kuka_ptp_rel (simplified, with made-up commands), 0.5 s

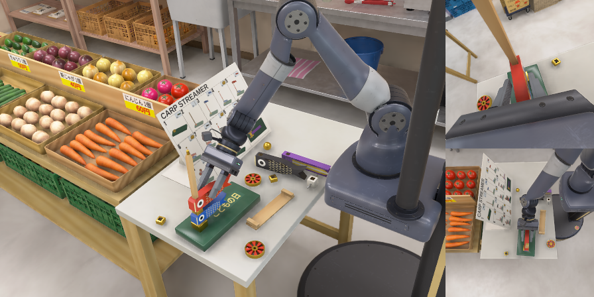R joints -29 46 101 91 40 45, 420 366 132, 6 76 -64, 100 -8 -1, 38. Torso joints 487. Base. Camera -237 1032 948, 53 -61 -59, -79 -60 -10

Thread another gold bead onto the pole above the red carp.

PTP_REL {A1 4.65, A2 -4.91, A3 -1.44, A4 -13.78, A5 4.33, A6 10.16}
GRIP(46.0)
